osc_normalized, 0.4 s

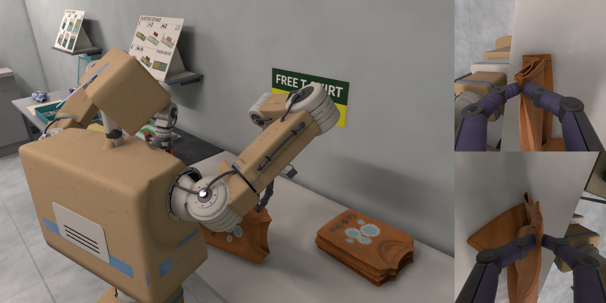R 310 -232 970, -30 1 -95, -95 2 30, 0, tips 0 1 143, 0 18 144. L 322 197 950, -29 1 -96, 96 -3 -29, 1, tips 0 -1 144, 0 -18 145. Base. Camera -443 -657 1579, 73 52 -44, 56 -83 -5

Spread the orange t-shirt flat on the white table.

[0.180, -0.003, -0.130, 0.002, 0.004, 0.026, 1.00, 0.000, 0.000, 0.000, 0.000, 0.000, 0.000, 0.137, 0.001, -0.104, 0.000, 0.001, 0.026, 1.00, 0.000, 0.000, 0.000, 0.000, 0.000, 0.000, 0.000, 0.000, 0.000]
